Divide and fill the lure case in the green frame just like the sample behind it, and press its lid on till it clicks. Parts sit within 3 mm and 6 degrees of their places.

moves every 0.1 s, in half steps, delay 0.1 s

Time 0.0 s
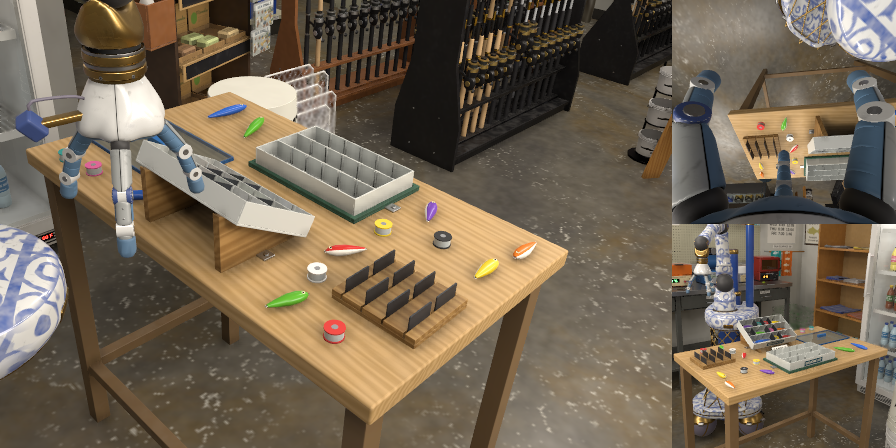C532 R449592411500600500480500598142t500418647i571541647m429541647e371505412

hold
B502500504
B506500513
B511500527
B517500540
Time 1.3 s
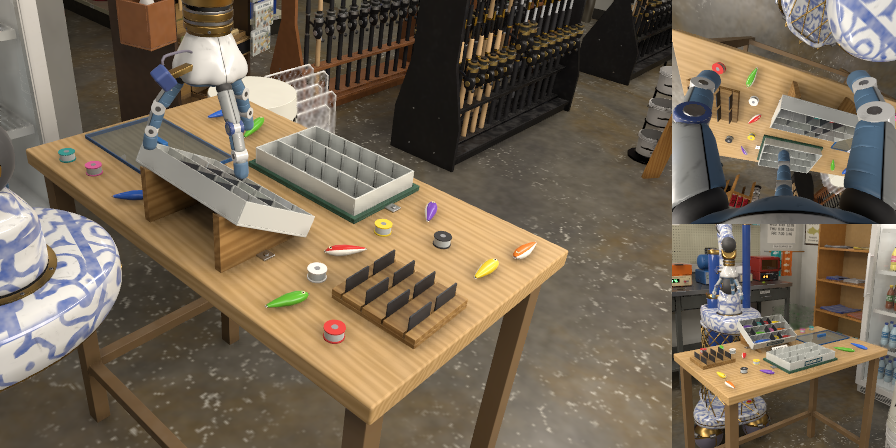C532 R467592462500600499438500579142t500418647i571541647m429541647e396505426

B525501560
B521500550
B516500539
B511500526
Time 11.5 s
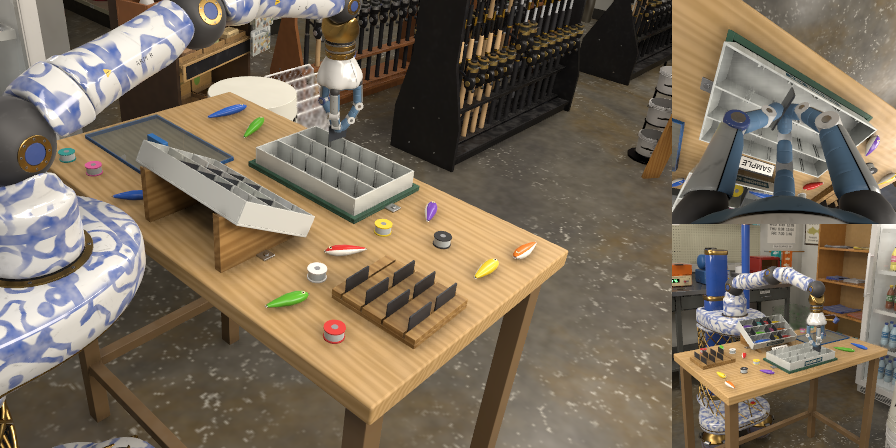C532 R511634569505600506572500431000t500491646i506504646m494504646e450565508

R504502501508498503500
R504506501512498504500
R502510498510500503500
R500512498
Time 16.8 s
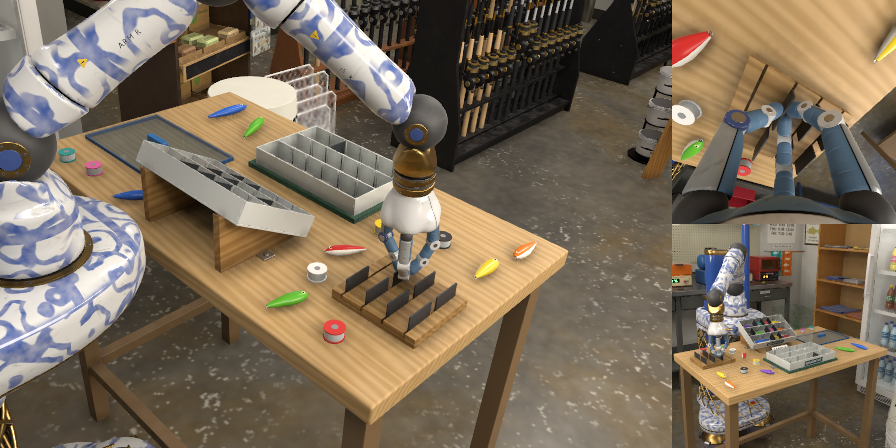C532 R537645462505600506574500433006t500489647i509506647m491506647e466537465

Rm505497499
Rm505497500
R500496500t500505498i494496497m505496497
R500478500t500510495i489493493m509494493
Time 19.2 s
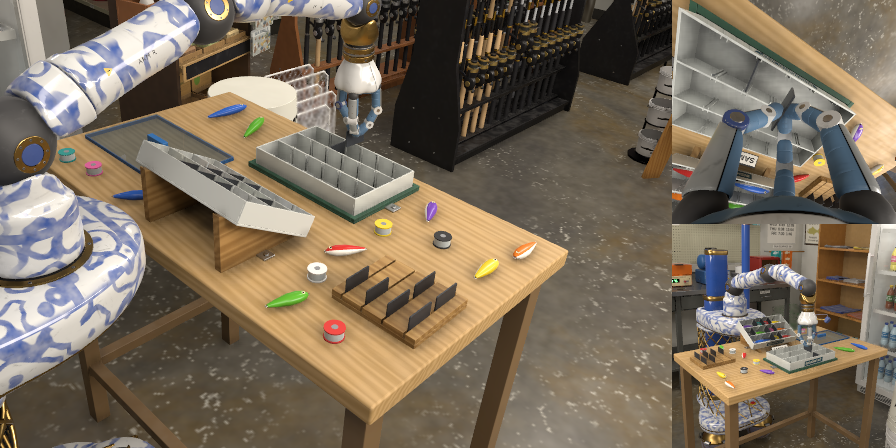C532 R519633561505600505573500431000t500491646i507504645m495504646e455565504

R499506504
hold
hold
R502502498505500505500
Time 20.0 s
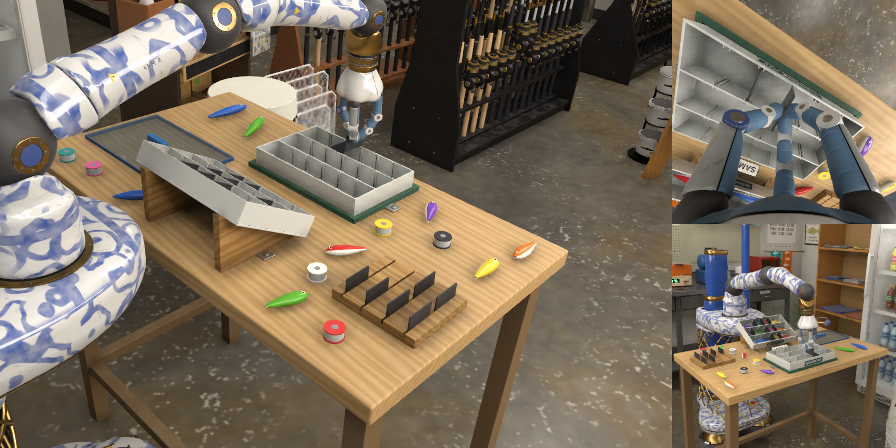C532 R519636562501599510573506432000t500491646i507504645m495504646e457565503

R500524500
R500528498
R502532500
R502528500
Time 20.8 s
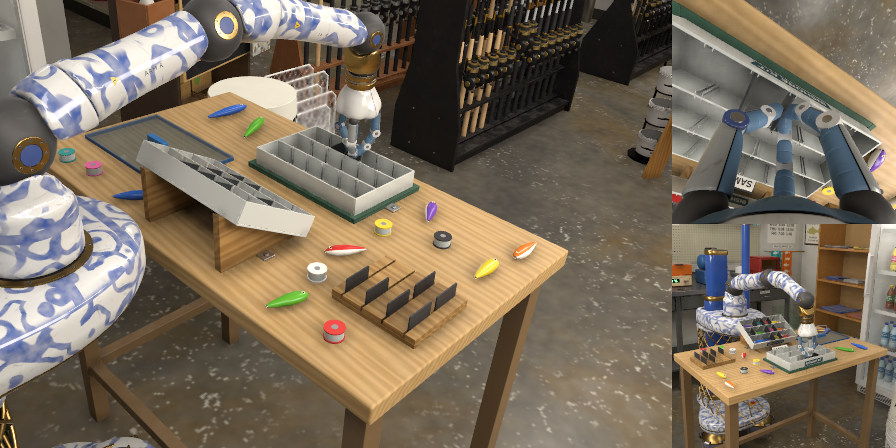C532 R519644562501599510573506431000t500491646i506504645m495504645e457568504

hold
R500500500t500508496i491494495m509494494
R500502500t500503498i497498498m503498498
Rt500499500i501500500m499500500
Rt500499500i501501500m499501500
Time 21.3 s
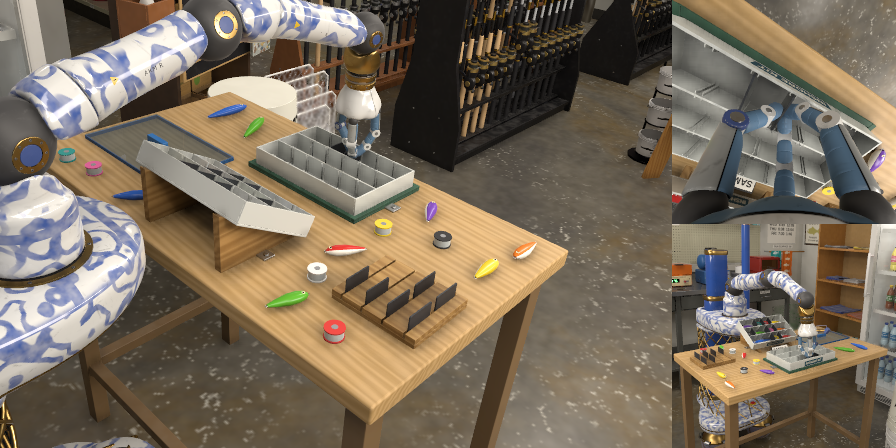C532 R519644562501599510573506431001t500490646i506505646m494504646e457568504

R500494500t500499500i502501500m499501500
R500486500t500498500m498501500
R500466498t500495500i505502500m494503500
R499448490t500491499i508504500m490505500
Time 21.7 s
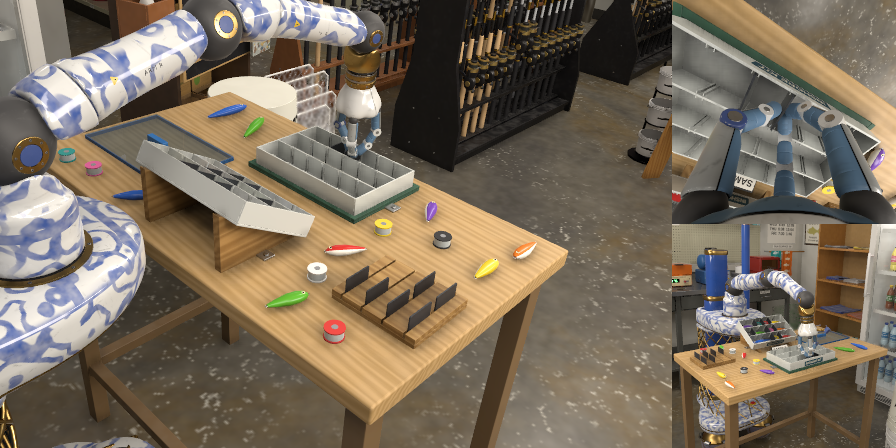C532 R519642562501599510573506431006t500487647i508506646m492506646e457567503

R500446456t500494500i508504501
R499458419498500502500
R499474393496500501500m497501501e468408467
R498490381t500499500i502501500
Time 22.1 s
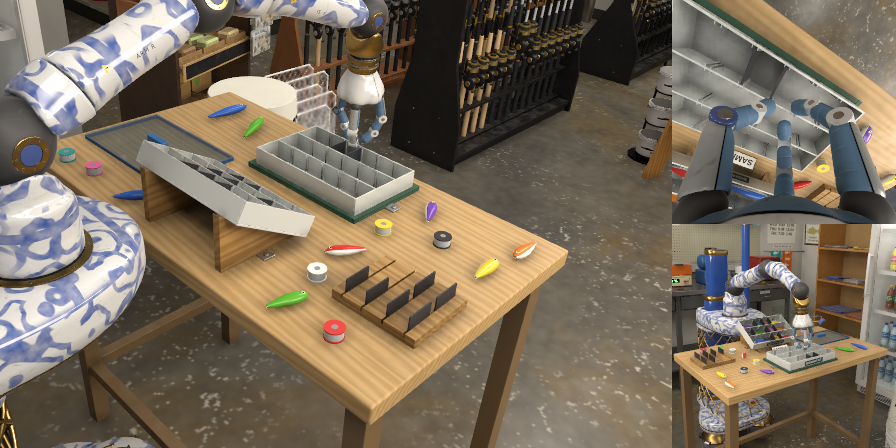C532 R519632547501600510572506431023t500480647i516510646m483510646e452550498

R499498377496498499500
R499500375494498501500
R499500375
R499500375494500501500
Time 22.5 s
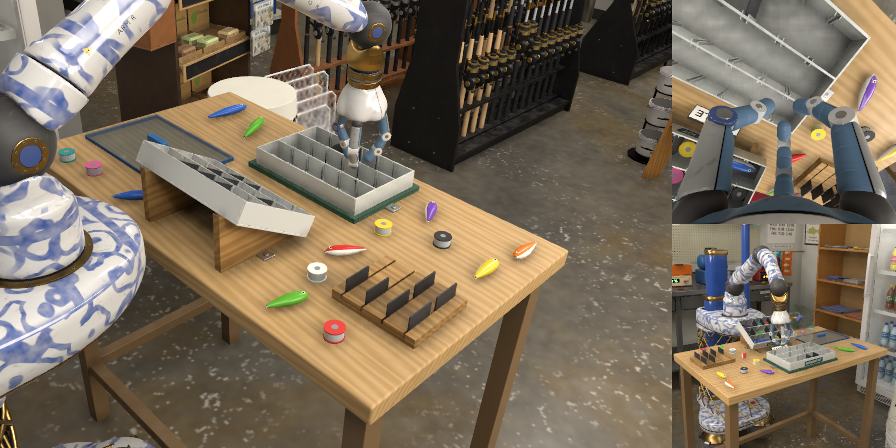C532 R519632520501600507573505432025t500479647i518510646m482511647e449536488

R501500375494500501500
R501500377494498501500
R501500377494498501500
R499500377494498499500
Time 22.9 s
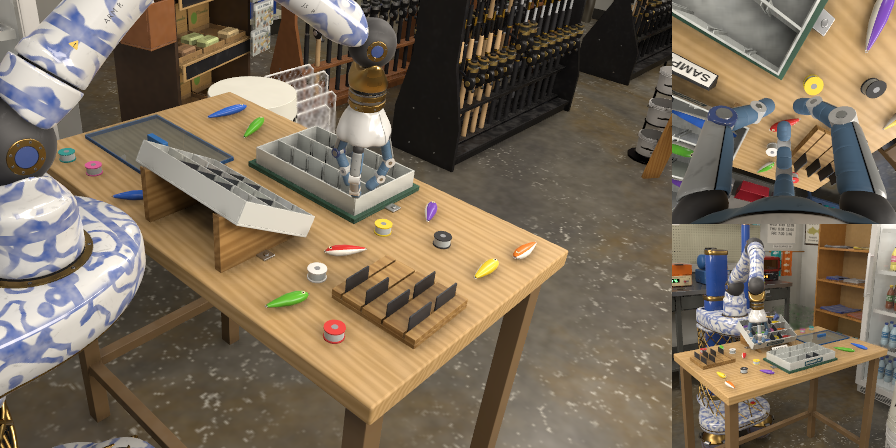C532 R519632494500600504574503432026t500479647i518511646m482511647e449528478

R499500377494500501500
R501500377
R501500387496500501500
R499500401496498499500
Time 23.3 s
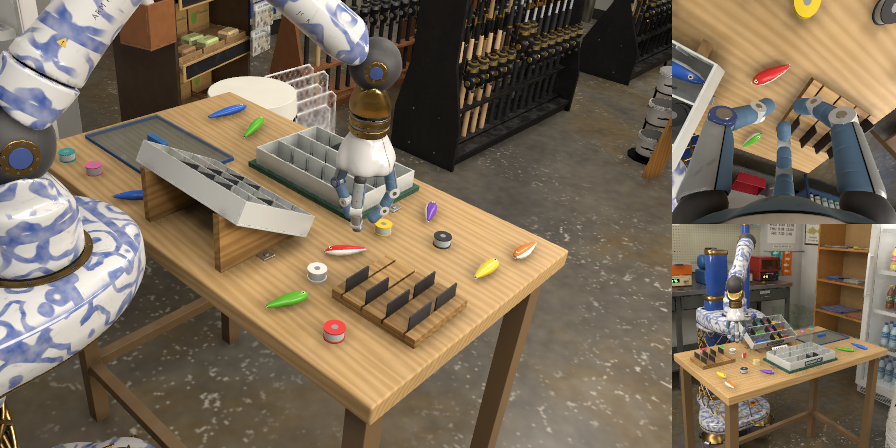C532 R518632471500600502574501432026t500479647i518511646m482511647e450525469

R500504429
R498508453
R501508478
hold
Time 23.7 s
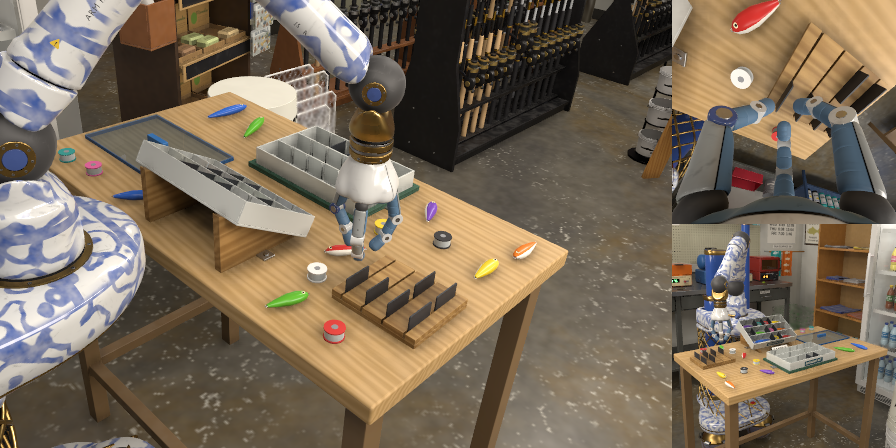C532 R518633457500600501574500433026t500479647i518511646m482511647e452524464

hold
hold
R498522500t500503500i498499500m503498500
R498544500500502500500t500505500i496498500m505497500
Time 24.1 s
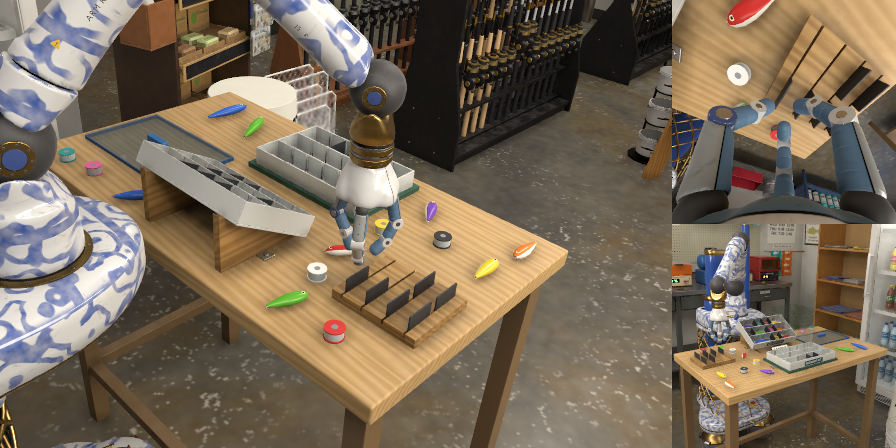C532 R518635457500600500574500433025t500480647i517510646m482510647e452525465

R500548500t500505500
R500538500500502500500t500505500i496498500m505497500
R498528500t500505500i496497500m505497500
R498520500t500505500m505497500
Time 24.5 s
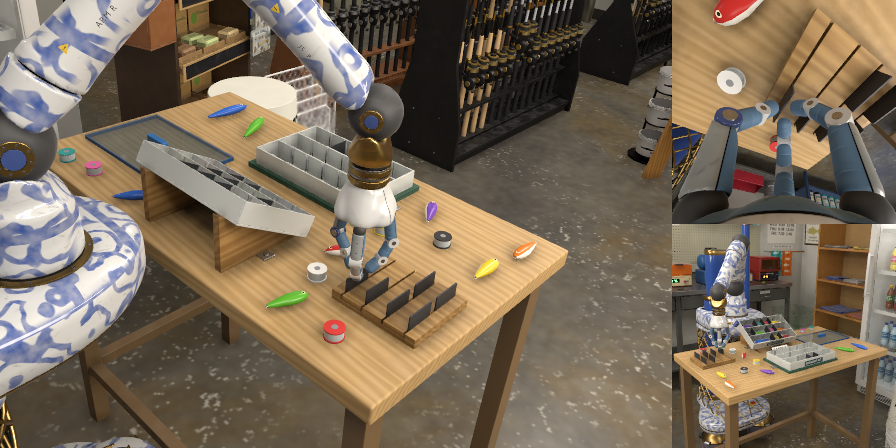C532 R518643457500600500573500432014t500486647i514508646m488507647e456528466

Rt500505500i496497500m505497499
R500502500t500505500i496498500m505497499
Rt500499500i496498500m503498500
Ri495497500m500499500
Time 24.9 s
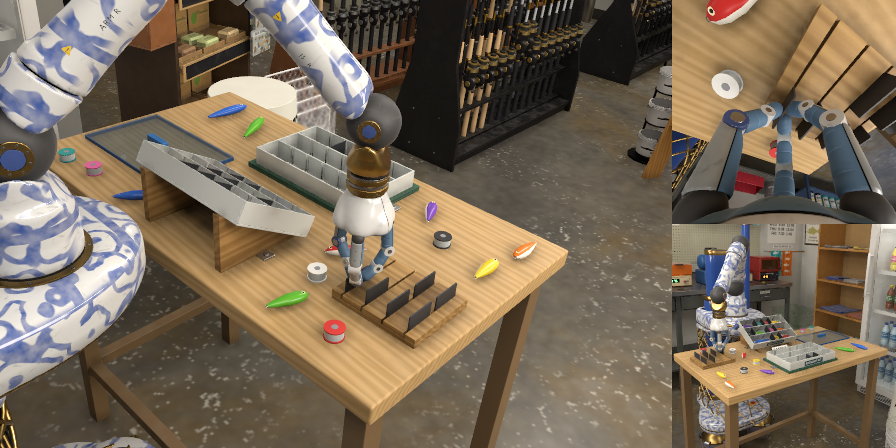C532 R518645457500600500573500432005t500490647i510506647m492506647e457529466

Rt500499499m500499499
R500496502t500505498i497498497m505496497
R500476500t500510496i493495494m511494494
R499454504t500513494i488493491m515491491
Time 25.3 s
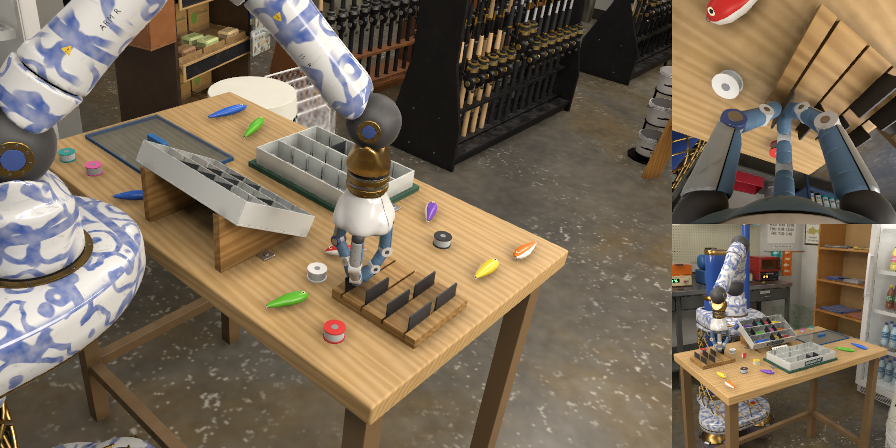C532 R518644457500600500573500432002t500489647i507504646m493504647e456528466

R497434522t500512494i488492492m514491491
R491428547
R484450585
R480478614
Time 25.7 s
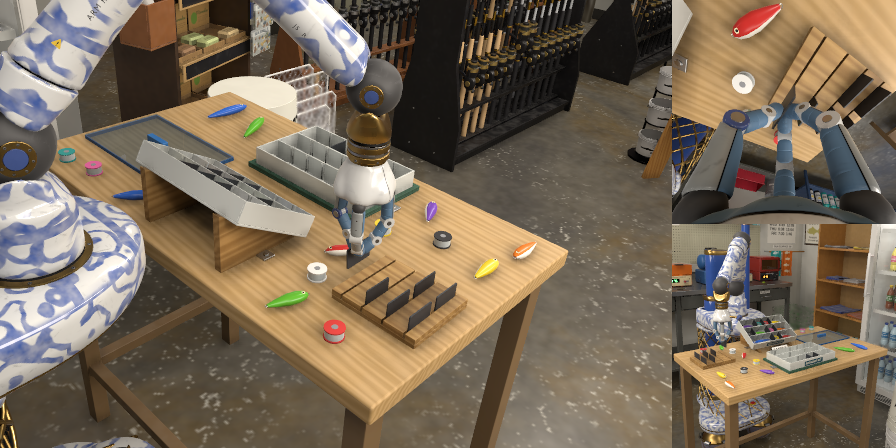C532 R517631464501600500573500432000t500491646i506504646m495504646e448523468

R480494629
R478498630
R476500628
R476502628500502502500
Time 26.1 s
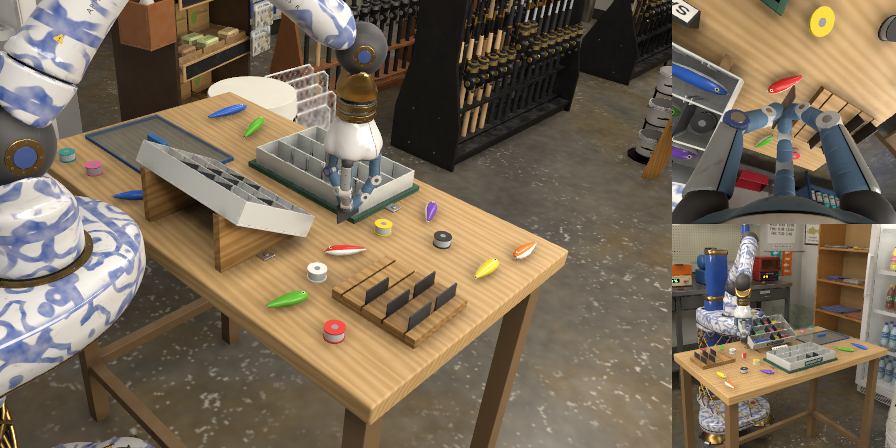C532 R512629491500600500573500432000t500491646i506504646m495504646e443525479

R478500630
R478500630
R478500628
R478500628
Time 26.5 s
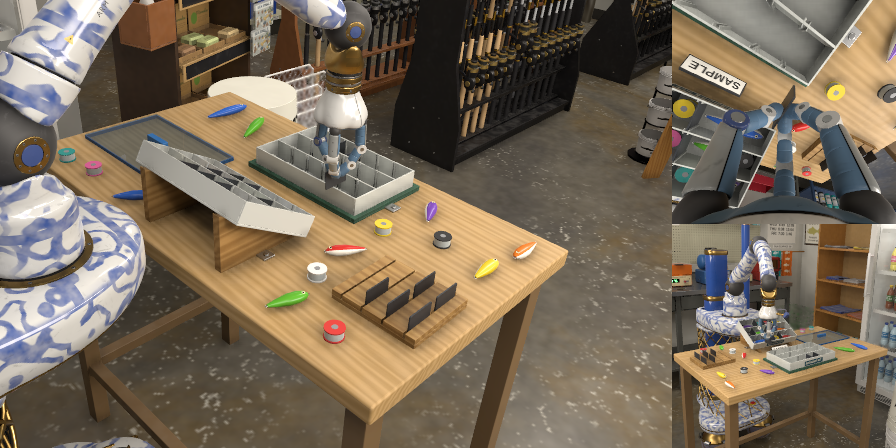C532 R507629522500600499573500431000t500491646i506504646m495504646e441532490

R478500628
R479500626502502500500
R480502618
R482506604
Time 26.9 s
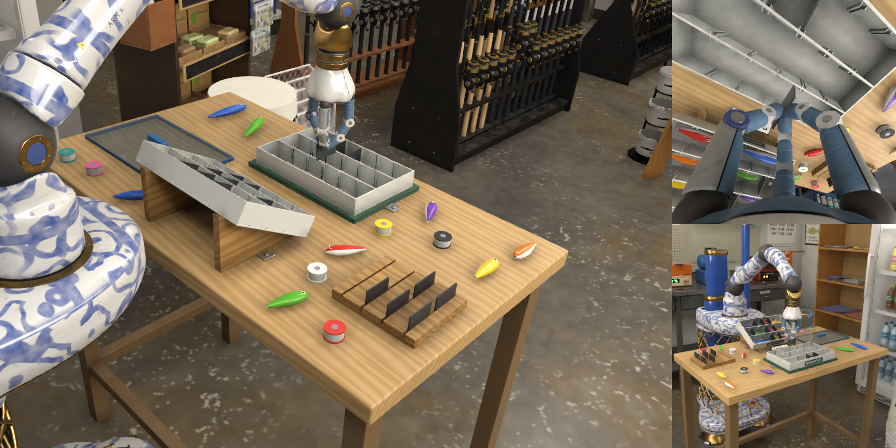C532 R503629546499600499572500431000t500491646i506504646m495504646e441543502

R488518571
R493528537
R498520514
hold
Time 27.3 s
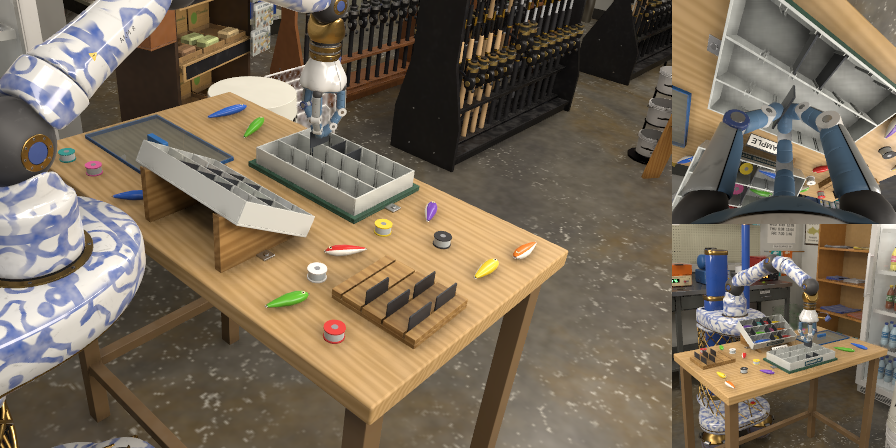C532 R501634559499600499572500431000t500491646i506504646m495504646e443552506

R502500500
hold
hold
R502500498503500505500
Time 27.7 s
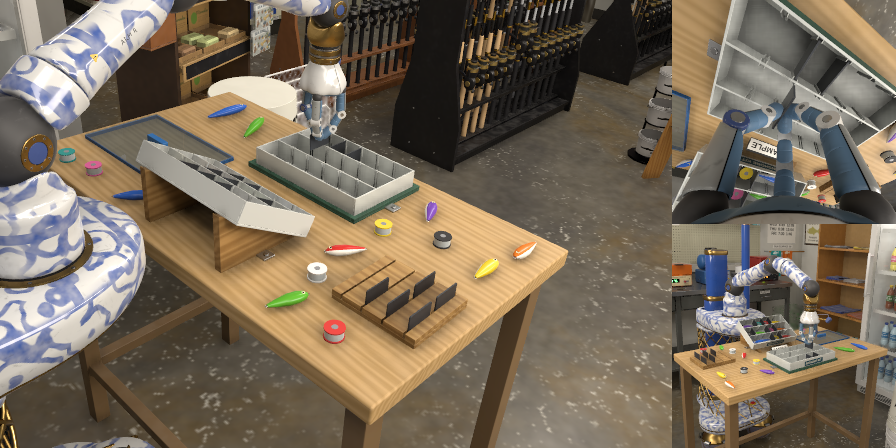C532 R501634559499600500572501431000t500491646i506504646m495504646e443552506

R504502499507500509500
R504508499505500509500
R502512498
R498518500
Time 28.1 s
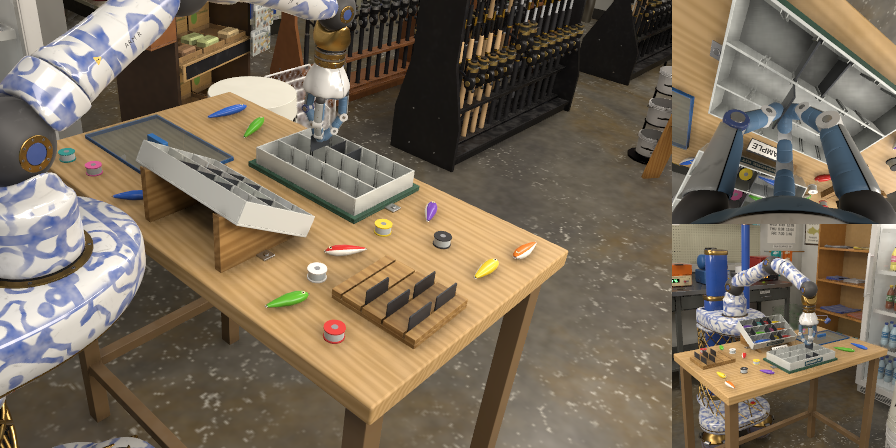C532 R502636559495600503572506431000t500491646i506504646m495504646e446553505

R498524500m512490491
R500528500
R502532502m513492491
R502530502
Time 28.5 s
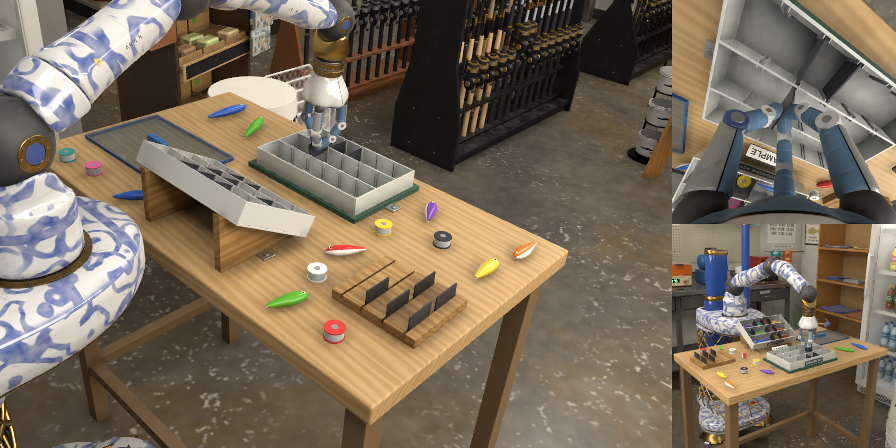C532 R501642559494600503572506431000t500490646i506504645m495504646e446555506

R500520500
hold
hold
hold
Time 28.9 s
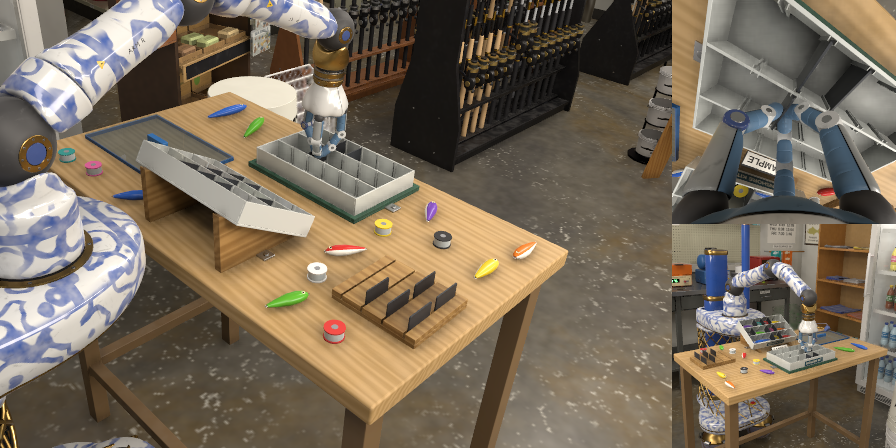C532 R501644559495600503572506431000t500490646i506504645m495504646e446556506

R500500500t500509496i491495495m510494494
R500502500t500503498i497498498m503498498
Rt500499500i501500500m499500500
Rt500499500i501500500m499500500
R500496500t500498500i501501500m499501500
R500488498i502501499m498501499
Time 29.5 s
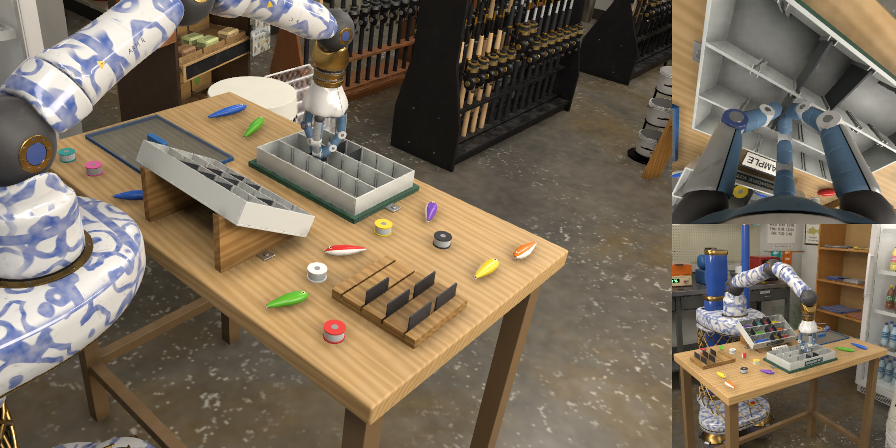C532 R501644559495600503572506431004t500488647i508505646m493505646e446556507

R503464496t500495500i505502500m494503500
R506444489t500491499i509504500m490505500
R518446454t500493500i508504501
R534460416498500500500
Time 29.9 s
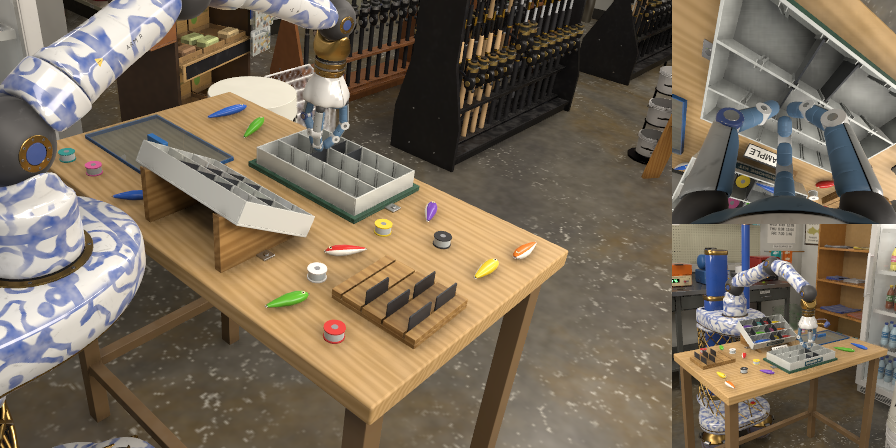C532 R503635555495600503572506431020t500480646i515509646m485509646e446550503

R545476391498500498500
R548492383e508456459
R549500380498498498500
R549500378
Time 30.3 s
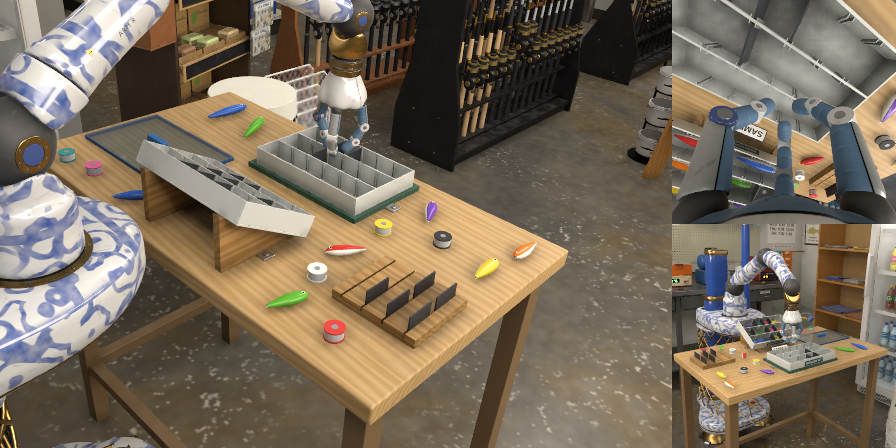C532 R512632534496600503572505431024t500479647i517510646m483511646e448540494

R549500378
R551500380498500498500
R551498380i501500500
R549498380496498497500
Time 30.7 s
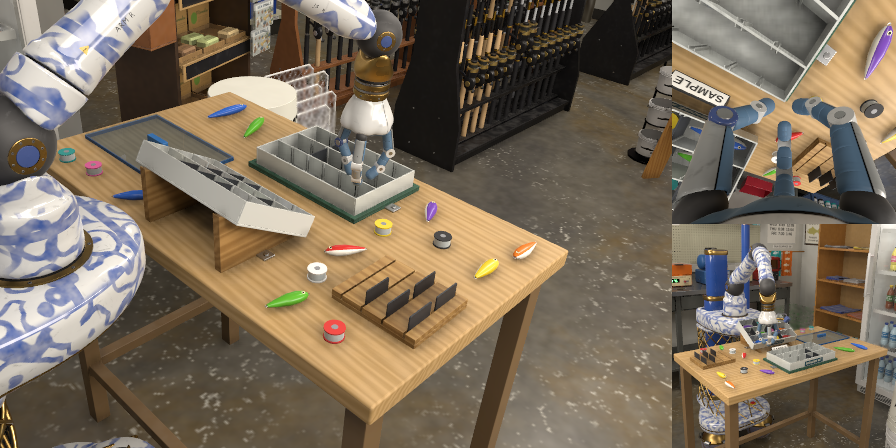C532 R522632508497600502573503431024t500479647i517510646m483511646e454536484

R549500380
R551500380498498498500
R551500380
R549500382499500496500
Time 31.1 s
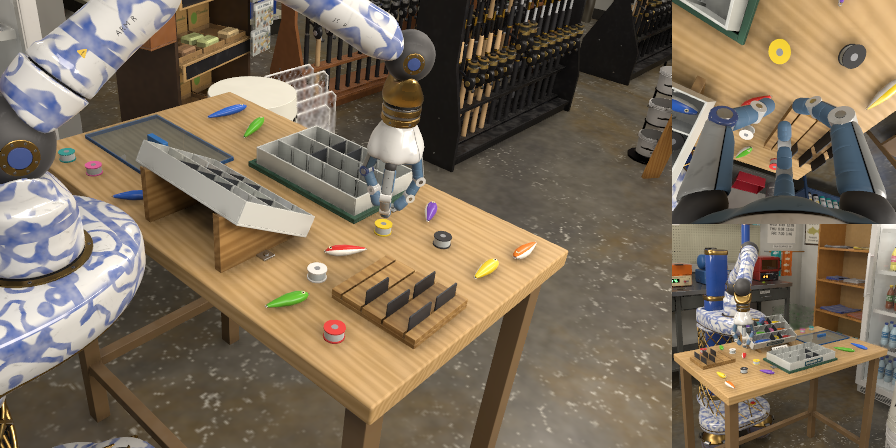C532 R533632482498600501574502432025t500479647i518510646m483511646e461536473

R544500389
R540500402498498498500
R530504427
R520508454
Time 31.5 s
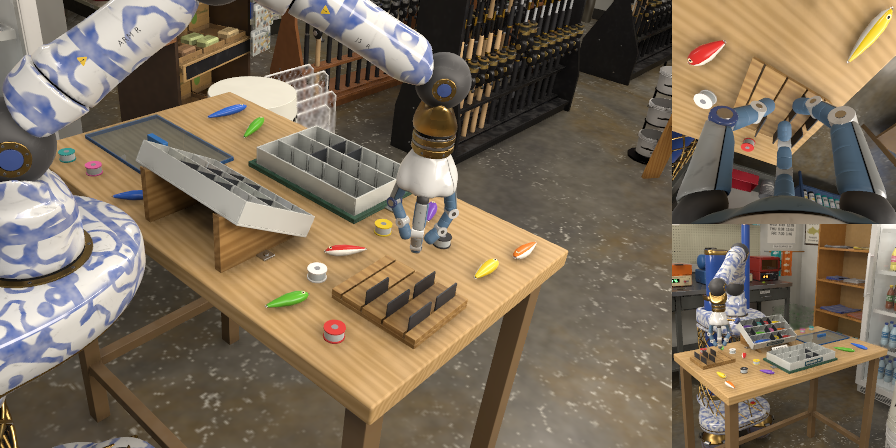C532 R542633458500600501574501433025t500479647i518510646m483511646e467539464

R509508479
R503502492
hold
hold
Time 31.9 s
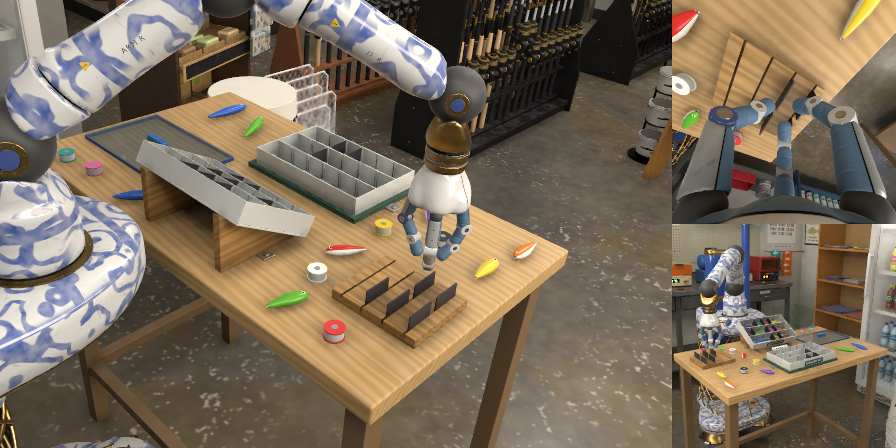C532 R544633456500600500574500433025t500479647i518510646m483511646e469540463

R500522500500502500500t500504499i498499500m501499500
R500544498t500506499i496498500m503497500
R502550498t500505500i496498500
R502540498t500504500i496498500m503498500
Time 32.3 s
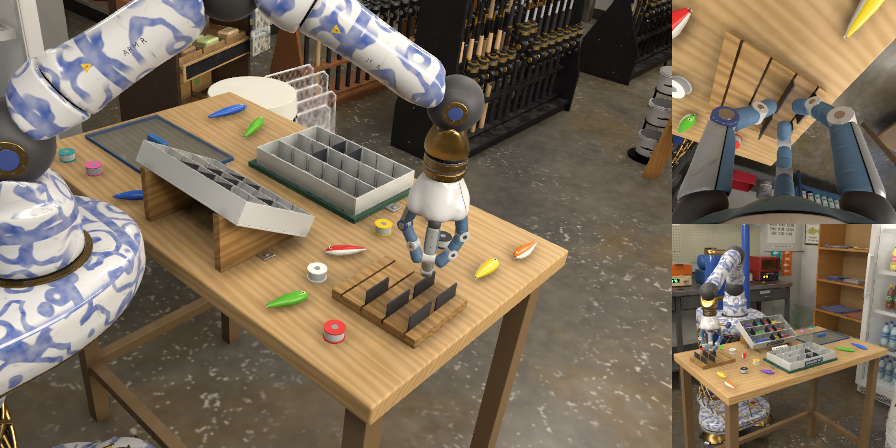C532 R544639455500600500574500432019t500484646i516509647m484509646e471543463

R500528498t500504500i496498500m504498500
R498520498t500505500i496498500
Rt500504500i496498500m504498500
R500502500t500504500i496498500m504498500
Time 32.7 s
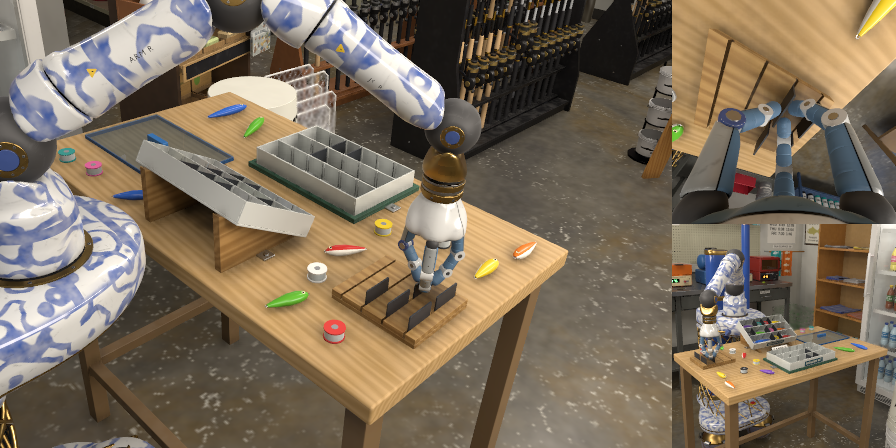C532 R544645455500600500574500432008t500489646i511506647m488507646e472545463

Rt500499500i495497500m504498500
Rt500499500i500500499m504497500
Ri501500499m505497500
R500496500m505497500
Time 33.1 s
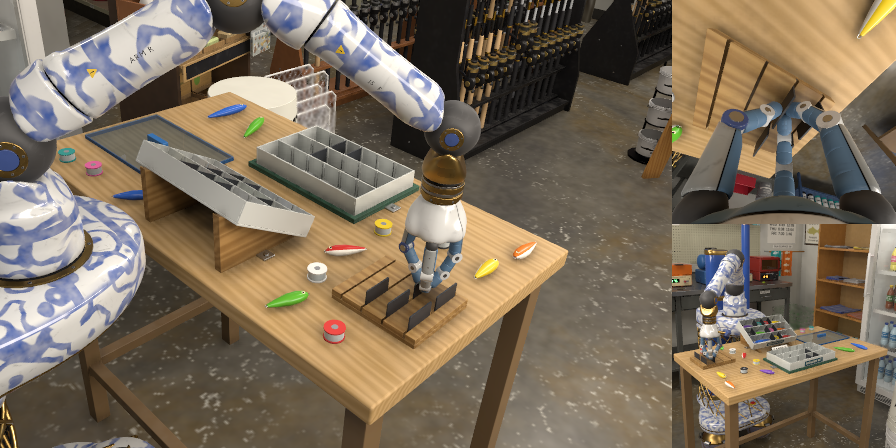C532 R544645455500600500574500432005t500488647i508505647m492505647e472545463

R500478500t500503499i496497499m503498498
R497454504t500508496i490494495m507495494
R491434521t500512494i486492492m511492491
R484428544500502500500i487492492
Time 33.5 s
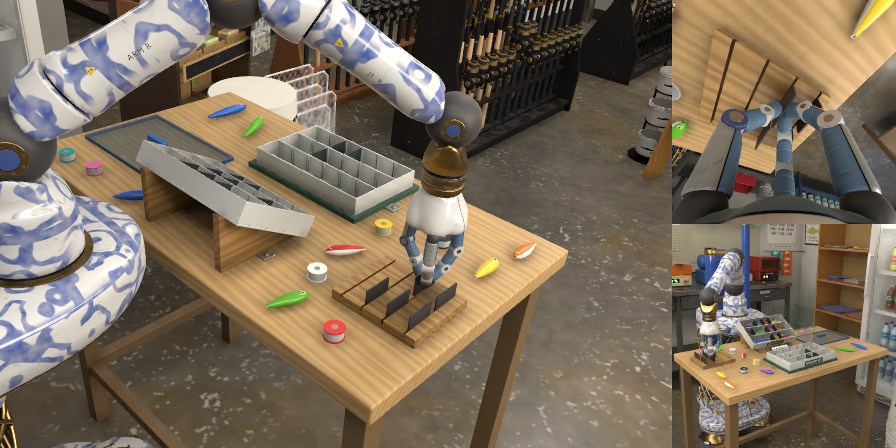C532 R543639456500600500574500432001t500490646i507504646m494504646e469541463

R473448579
R461476606
R457494621
R455500623
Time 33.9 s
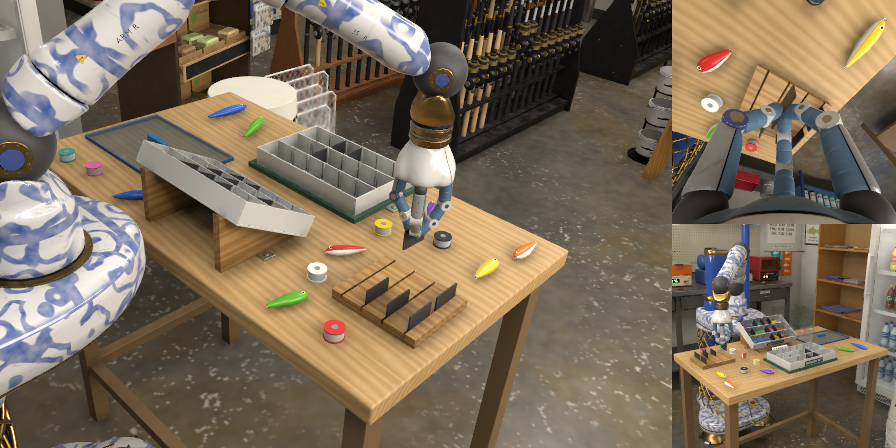C532 R537630474500600500573500432000t500490646i506504645m494504646e461535472

R455500623
R455500623
R457500621
R457500621
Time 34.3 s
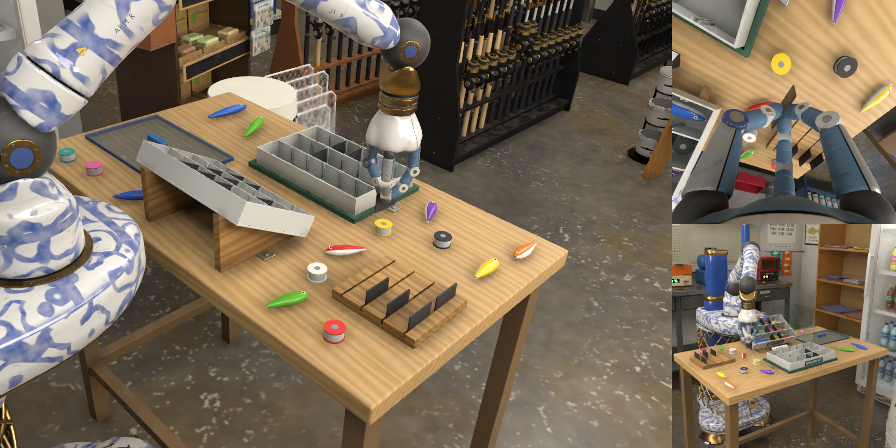C532 R528630500500600500573500432000t500490646i506504645m494504646e454536483

R457498621500502500500
R457498621e474528555
R455500621
R455500621
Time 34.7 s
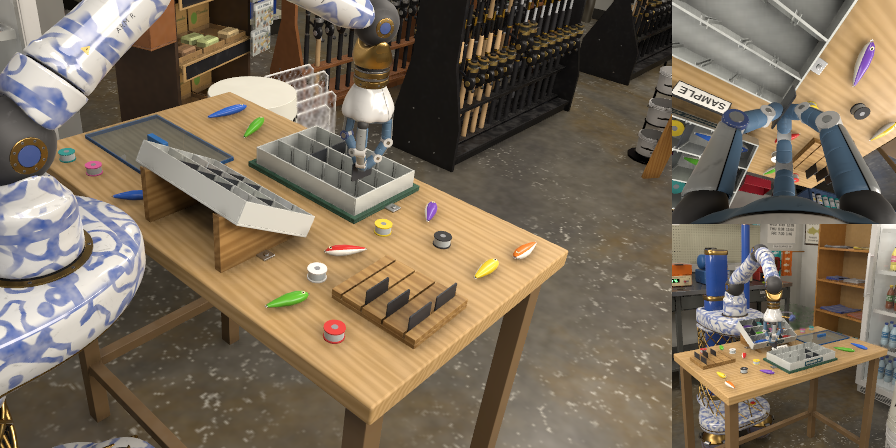C532 R519630526500600499572499431000t500490646i506504645m494504646e448541494

R460500612
R466504598
R477518567502500502500
R487526537
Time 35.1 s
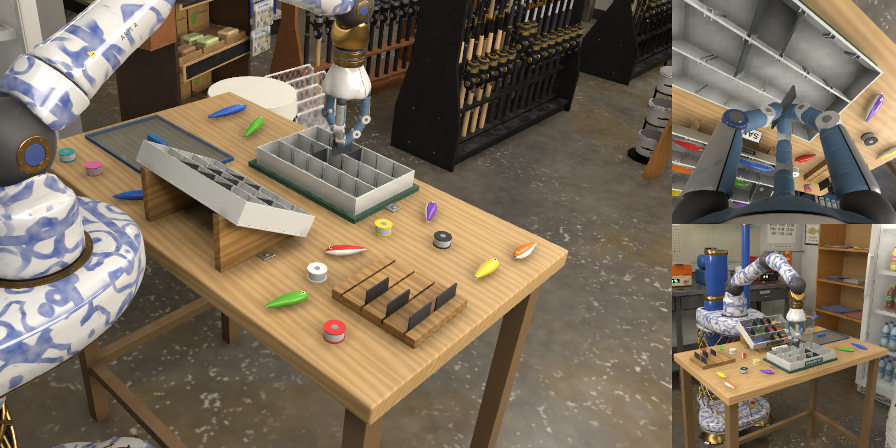C532 R511630549500600499572499431000t500490646i506504645m494504646e447550502

R496520514502500500500
R497506504
hold
hold
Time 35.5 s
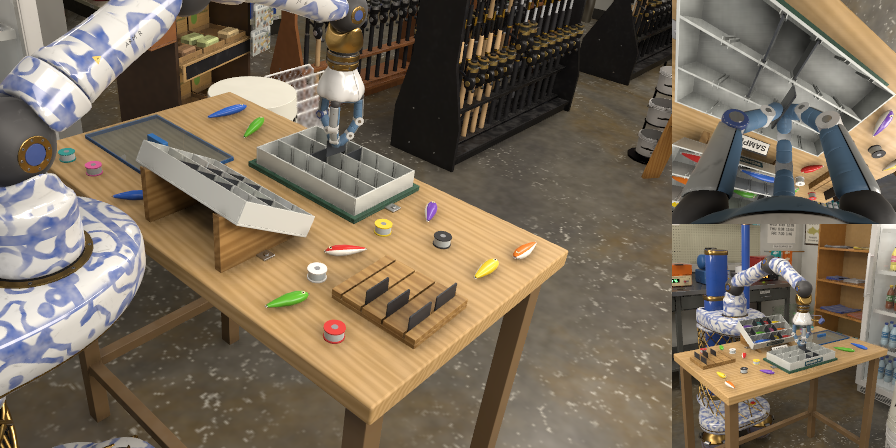C532 R510634552500600500572500431000t500490646i506504645m494504646e447552503

hold
hold
R500502500
R500506500498498500500
R498510500
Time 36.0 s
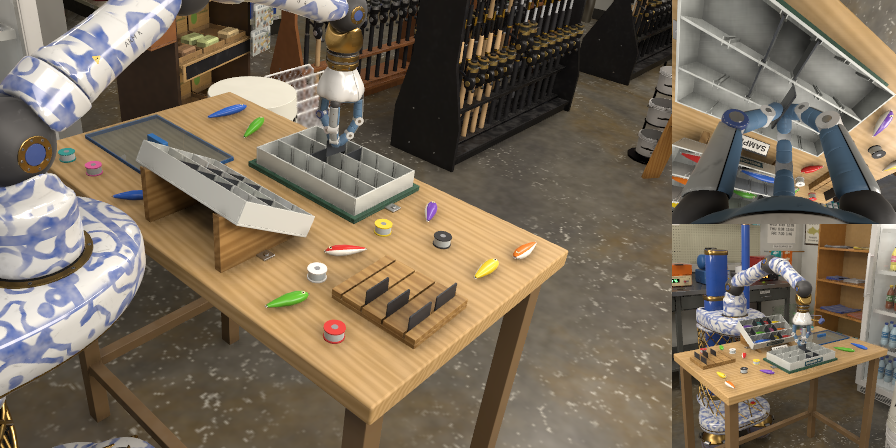C532 R510635552500600499573500432000t500490646i506504645m494504646e447552504

R500514498
R500520498
R500524500
R500528502m512493492
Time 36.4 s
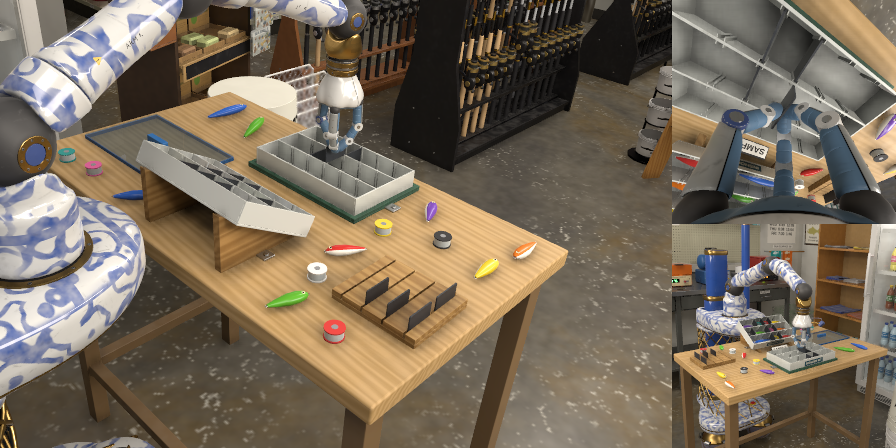C532 R509639552500600499573499432000t500490646i505504645m494504646e447554504

R500532500
R500528500
R500522502
R500512500
